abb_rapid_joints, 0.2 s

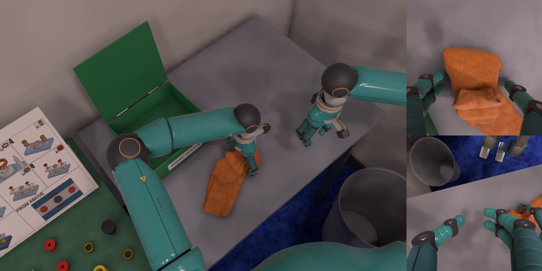R joints 119 66 -63 113 106 -100 -32, 453 -133 150, 0 2 -100, -32 95 2, 30, tips 0 -24 146, 12 23 147, -12 23 147. L joints 127 51 -93 105 -82 75 -84, 485 54 22, 3 1 -100, -96 -29 -3, 100, tips 0 59 146, 12 -58 147, -12 -58 147. Torso joints 355. Base. Camera 4 190 1042, 49 -3 -87, -17 -98 -6
T_ROB_R: MoveAbsJ [118.6,65.9,-62.6,112.5,106.2,-99.7,-32.5], vmax, fine, tool0;
T_ROB_R: g_MoveTo 30.3;
T_ROB_R: Set_thumb [0.0,-24.0,145.7];
T_ROB_R: Set_index [11.5,23.4,146.5];
T_ROB_R: Set_middle [-11.5,23.3,146.6];
T_ROB_L: MoveAbsJ [126.7,50.9,-93.0,105.1,-81.6,74.9,-83.7], vmax, fine, tool0;
T_ROB_L: g_MoveTo 100.0;
T_ROB_L: Set_thumb [0.0,59.2,145.9];
T_ROB_L: Set_index [11.5,-58.0,146.8];
T_ROB_L: Set_middle [-11.5,-57.8,146.6];
Set_torso [355.2];
Set_base [0.0,0.0,0.0];

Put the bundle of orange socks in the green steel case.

T_ROB_R: g_MoveTo 30.0;
T_ROB_R: Set_thumb [0.0,-23.7,145.7];
T_ROB_R: Set_index [11.5,23.9,146.4];
T_ROB_R: Set_middle [-11.5,23.5,146.9];
T_ROB_L: MoveAbsJ [126.7,51.0,-93.0,105.1,-81.6,75.0,-83.7], vmax, fine, tool0;
T_ROB_L: g_MoveTo 100.8;
T_ROB_L: Set_thumb [0.0,60.1,145.6];
T_ROB_L: Set_index [11.5,-57.5,147.0];
T_ROB_L: Set_middle [-11.5,-57.6,146.8];
